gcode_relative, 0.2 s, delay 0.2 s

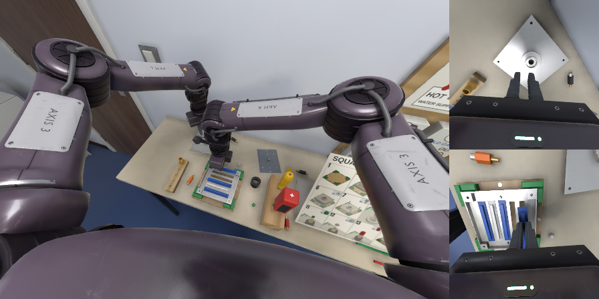R 431 80 77, 0 -1 -100, 99 -12 0, 5. L 594 192 102, 0 0 -100, 58 -82 0, 14. Base. Camera 129 14 634, 58 9 -81, 16 -99 0

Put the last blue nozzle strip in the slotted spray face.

T1 G91 G1 X0.0 Y0.2 Z-6.9 A-0.3 B-0.4 C-0.6 S0.0
T2 G91 G1 X0.1 Y-0.5 Z0.1
